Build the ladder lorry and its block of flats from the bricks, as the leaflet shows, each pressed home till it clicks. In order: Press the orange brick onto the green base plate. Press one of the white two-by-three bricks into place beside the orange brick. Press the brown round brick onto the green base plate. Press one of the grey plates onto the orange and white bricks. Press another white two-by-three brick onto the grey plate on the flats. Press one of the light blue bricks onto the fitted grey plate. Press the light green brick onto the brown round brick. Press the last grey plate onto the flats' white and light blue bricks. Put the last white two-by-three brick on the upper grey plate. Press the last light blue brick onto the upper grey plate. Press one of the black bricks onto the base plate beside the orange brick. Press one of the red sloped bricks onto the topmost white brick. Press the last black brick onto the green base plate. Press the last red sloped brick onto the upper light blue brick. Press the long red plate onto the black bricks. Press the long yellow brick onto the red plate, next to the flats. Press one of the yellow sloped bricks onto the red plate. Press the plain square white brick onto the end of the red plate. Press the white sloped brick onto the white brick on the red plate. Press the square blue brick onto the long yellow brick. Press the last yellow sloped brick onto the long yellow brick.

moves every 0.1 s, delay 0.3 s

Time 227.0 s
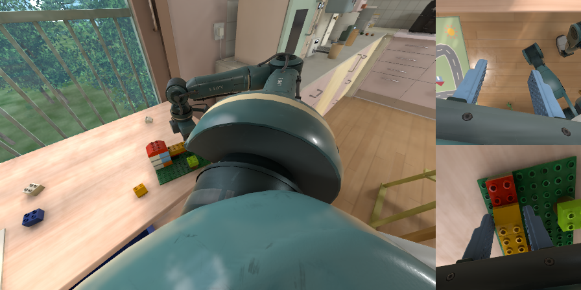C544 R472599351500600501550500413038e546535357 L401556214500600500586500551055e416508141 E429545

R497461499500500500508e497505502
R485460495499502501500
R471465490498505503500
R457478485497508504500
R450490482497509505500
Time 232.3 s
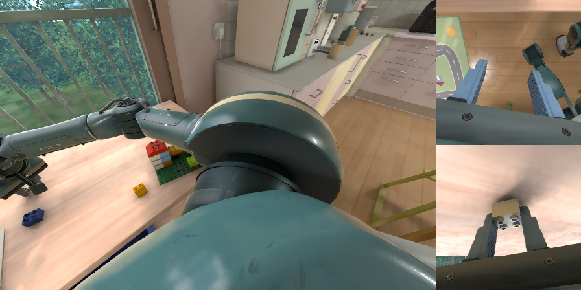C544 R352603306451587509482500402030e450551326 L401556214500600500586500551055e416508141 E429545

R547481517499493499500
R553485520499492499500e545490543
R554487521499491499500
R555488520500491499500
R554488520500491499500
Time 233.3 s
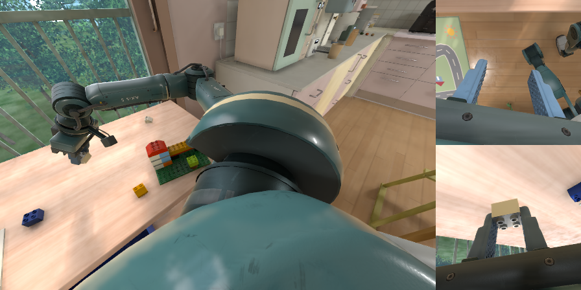C544 R400584324450586497507500400030e494542360 L401556214500600500586500551055e416508141 E429545

R555490520500491499500
R555491521499491500500
R555492521499491500500
R555494521500491500500
R556496521500491499500
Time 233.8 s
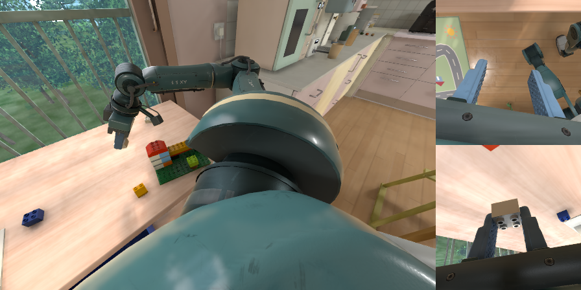C544 R428579335451587489523500403030e527538363 L401556214500600500586500551055e416508141 E429545

R555499521500491500500
R555502522500491500500e550497472
R556507521500492500500
R553513520499492500500
R546521517500493499500
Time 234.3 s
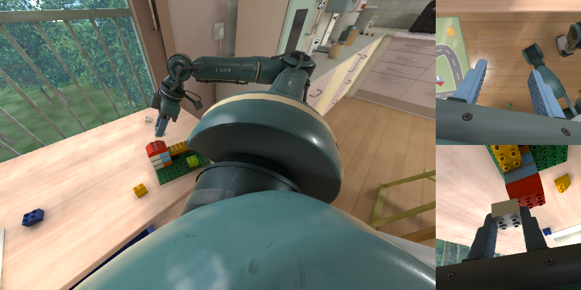C544 R457577346453586481538501408030e557534351 L401556214500600500586500551055e416508141 E429545

R536527514500494499500
R523528509500496499500
R513525505e504503496
R505518502501499500500
R502512501
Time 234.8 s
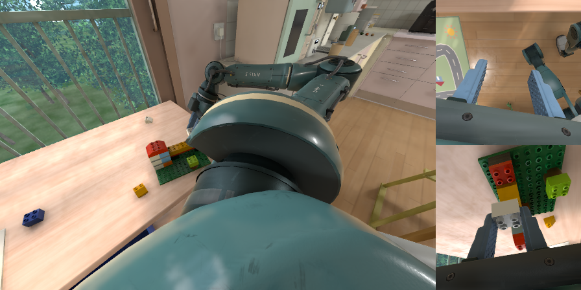C544 R478588354456586475548499412030e571534339 L401556214500600500586500551055e416508141 E429545

R501508500
R500505500
R500503500
R500502500
R500502500
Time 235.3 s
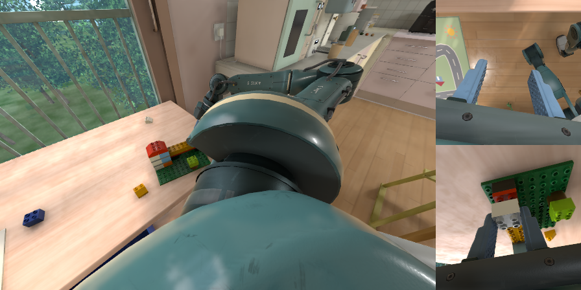C544 R479595355456587475549500413030e571535339 L401557214500600500586500551055e416508141 E429545

hold
hold
hold
R497501498
R495503496500499500500
R496504497
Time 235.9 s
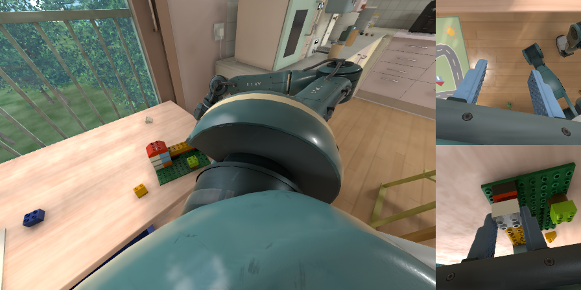C544 R479596355456587476549500413030e571535339 L401557214500600500586500551055e416508141 E429545

R499503499
R500503500
R500504500
R500506500
R500509500
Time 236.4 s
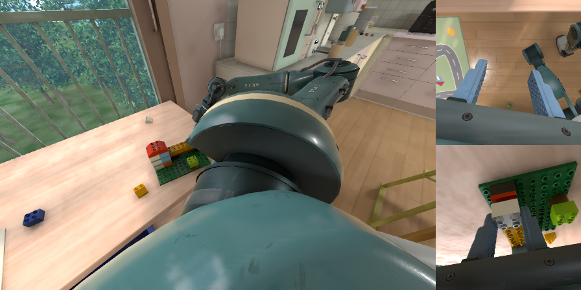C544 R478597354457587475550500413030e570535340 L401557214500600500586500551055e416508141 E429545

R500512500500500499500
R500513500
R500514500500500499500
hold
hold
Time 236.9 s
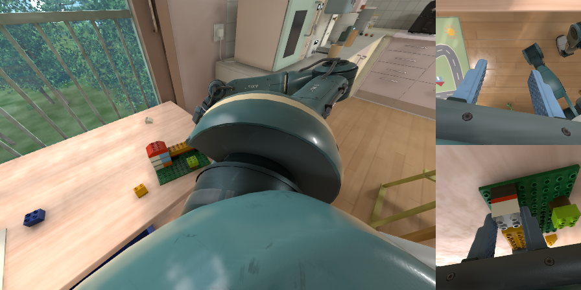C544 R478598354456587476550501413030e570534341 L401557214500600500586500551055e416508142 E429545

R500508500
R500502500500500500510
R500501500500500500508
hold
hold
hold
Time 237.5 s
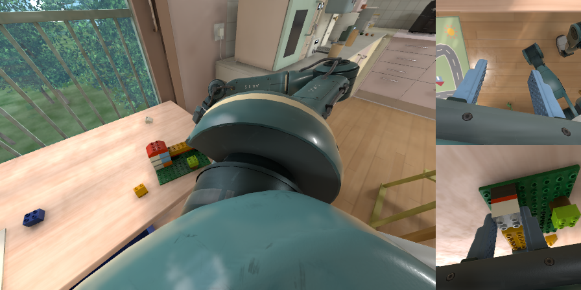C544 R478598354456587476550501413036e570534340 L401557214500600500586500551055e416508141 E429545

hold
R500491500
R498482501e501503499
R487480509500501500500e492504508
R474484520500503500508e478503520
R463492528500505500500e467504528
